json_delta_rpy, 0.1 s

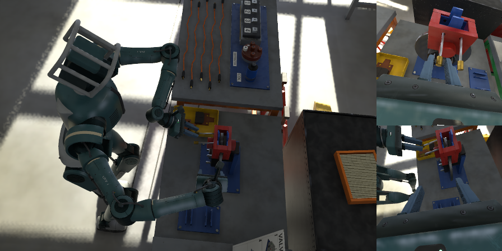R 517 -316 376, 8 72 -69, 99 -10 0, 70. L 473 -60 267, 85 -8 -52, -10 -99 -1, 24. Base. Camera 346 -984 1742, 5 54 -84, 100 -2 5

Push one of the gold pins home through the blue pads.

{"left": {"position": {"x": 0.5, "y": 0.0, "z": -1.7}}}
